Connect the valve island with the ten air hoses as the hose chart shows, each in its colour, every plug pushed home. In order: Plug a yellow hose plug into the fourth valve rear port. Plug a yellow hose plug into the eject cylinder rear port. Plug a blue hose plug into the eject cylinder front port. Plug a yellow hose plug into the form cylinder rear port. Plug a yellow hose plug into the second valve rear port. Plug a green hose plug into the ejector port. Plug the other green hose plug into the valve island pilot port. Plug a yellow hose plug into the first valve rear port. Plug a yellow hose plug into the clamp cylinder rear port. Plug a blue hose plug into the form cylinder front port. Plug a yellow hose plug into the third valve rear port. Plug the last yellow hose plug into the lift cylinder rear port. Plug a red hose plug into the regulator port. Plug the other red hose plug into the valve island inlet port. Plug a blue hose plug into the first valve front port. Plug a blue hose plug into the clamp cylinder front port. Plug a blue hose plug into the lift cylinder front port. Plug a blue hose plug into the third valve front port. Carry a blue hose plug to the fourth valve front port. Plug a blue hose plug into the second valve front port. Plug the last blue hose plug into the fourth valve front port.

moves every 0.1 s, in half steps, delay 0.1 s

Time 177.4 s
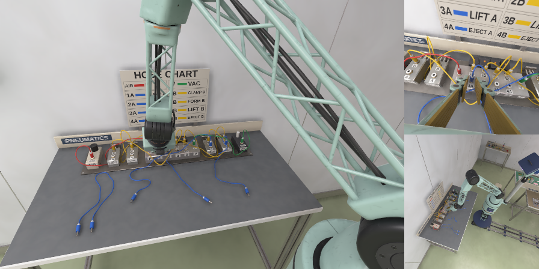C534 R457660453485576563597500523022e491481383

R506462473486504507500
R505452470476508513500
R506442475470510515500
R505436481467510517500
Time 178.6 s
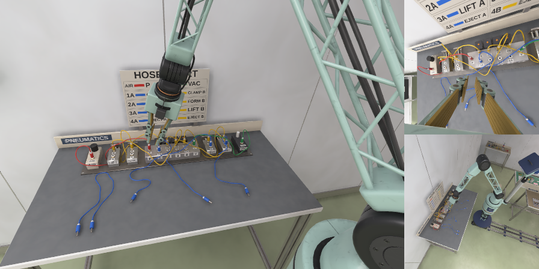C534 R456633434470594515595530496028e522453377

R475534451458498503500
R476534453459498501500
R476534455459498501500
R476534453459498499500
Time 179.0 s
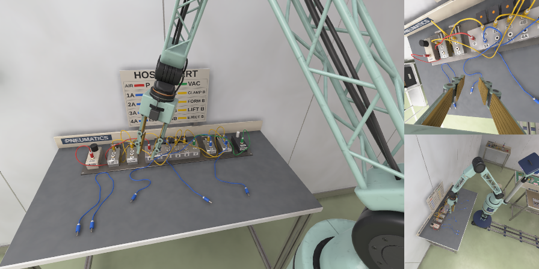C534 R450640423472595487596527487045e517461385

R476536453459498499500
R476538453460496497500
R479540458458496496500
R480544462458496494500
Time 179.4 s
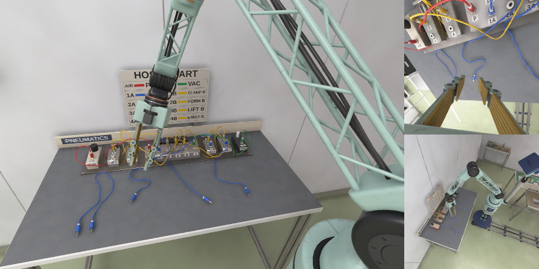C534 R445647413476589461597518482045e510475396

R485548468460496495500
R486552472460498495500
R490550479464498494500
R495544488470498495500
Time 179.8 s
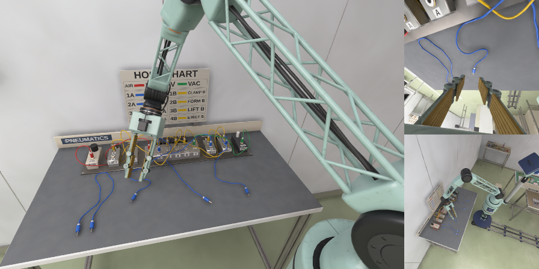C534 R442657406483576437598507481045e500496408

R499530494480500497500
R500520498488502499500
R500510498494502501500
hold
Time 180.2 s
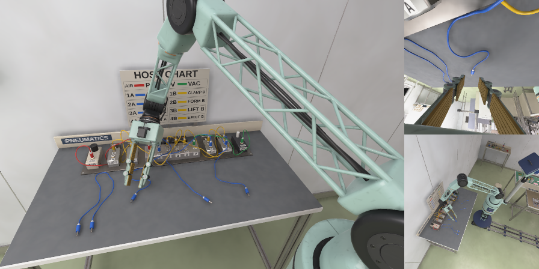C534 R441664404487565426598500482045e496512415

hold
R500502500
hold
hold
